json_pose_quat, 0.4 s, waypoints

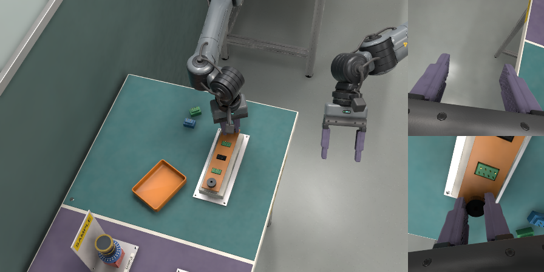R 485 -206 76, 0 0 -100, 34 -94 0, 24. L 622 87 217, 75 1 -66, 1 -100 0, 68. Base. Camera 1259 -64 1302, -51 -15 -85, -15 98 -8
{"right": {"position": [0.485, -0.206, 0.076], "rotation": [0.001, 0.985, 0.174, 0.000], "gripper": 0.024}, "left": {"position": [0.622, 0.087, 0.217], "rotation": [0.003, -0.910, -0.004, -0.414], "gripper": 0.068}, "base": [0.000, 0.000, 0.000]}

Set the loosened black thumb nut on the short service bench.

{"right": {"position": [0.503, -0.188, 0.108], "rotation": [0.000, 0.997, 0.073, 0.001], "gripper": 0.014}}
